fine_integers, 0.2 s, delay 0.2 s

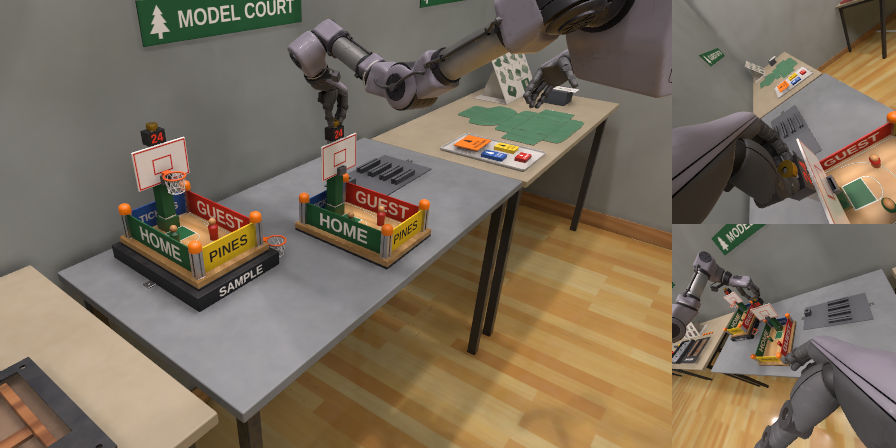R 349 -212 410, -56 67 -48, 82 38 -43, 96, tips 15 -12 123, 26 105 124, 5 106 125, -16 106 122, -40 102 103. L 661 249 314, 1 0 -100, -42 91 0, 20, tips 16 -28 124, 22 -63 125, 5 -63 126, -12 -43 55, -28 -40 51. Base. Camera -505 947 753, 75 -45 -49, -51 -86 1
34904,-21241,40963,-13249,-16059,-2201,9600,1506,-1210,12305,2592,10545,12443,500,10635,12531,-1611,10622,12173,-3973,10205,10317,66132,24878,31411,-6779,30603,-43,2015,1587,-2789,12432,2185,-6279,12544,500,-6329,12585,-1175,-4253,5539,-2776,-4022,5099,0,0,0

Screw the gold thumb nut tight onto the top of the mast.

34890,-21251,40964,-13246,-16063,-2198,9600,1499,-1201,12307,2592,10539,12445,500,10631,12533,-1610,10615,12175,-3972,10200,10320,66100,24847,31443,-9296,30000,-57,2371,1605,-2540,12445,2190,-6430,12566,500,-6535,12587,-1154,-4175,5585,-2735,-3950,5145,6,-10,-1
